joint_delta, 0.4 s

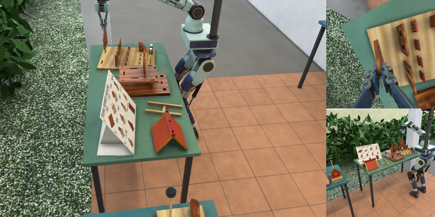R joints -5 61 -44 50 39 80 71, 680 -137 984, 1 1 -100, -99 15 -1, 7. Torso joints 373. Base. Camera 590 1979 1903, -14 -76 -63, -99 15 4

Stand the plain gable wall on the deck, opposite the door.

R358404479615464500551493
